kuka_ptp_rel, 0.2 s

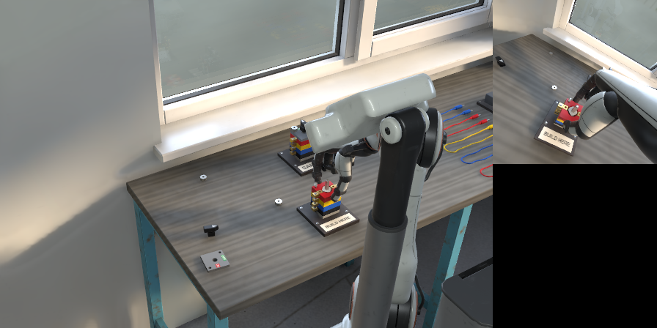R joints 41 5 120 38 49 -87, 521 -212 92, 2 18 -98, 100 2 2, 34, tips 22 27 177, 21 101 178, 9 64 89, -15 61 80, -31 60 72. Torso joints 348. Base. Camera -514 642 1128, 70 -41 -59, -50 -86 0

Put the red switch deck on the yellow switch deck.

PTP_REL {A1 -0.03, A2 0.10, A3 -0.02, A4 0.09, A5 -0.09, A6 -0.05}
GRIP(35.3)
SET_thumb({thumb_x -0.8, thumb_y -13.1, thumb_z 1.7})
SET_index({index_x -1.4, index_y 13.4, index_z 2.2})
